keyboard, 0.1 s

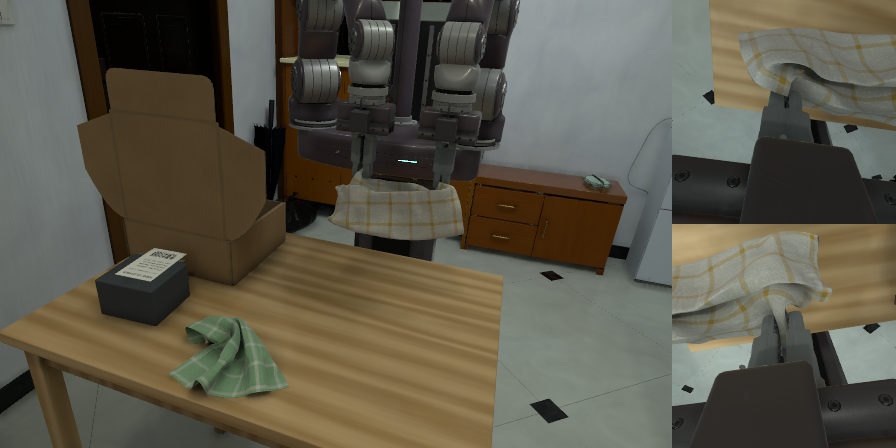R 59 247 812, 0 100 0, -94 -1 35, 10. L 196 245 758, -1 100 -1, -93 0 37, 2. Base. Camera 510, 2 41 91, 100 -4 0

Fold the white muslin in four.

R> r3 w2 x4 L> d1 r3 w1 z3
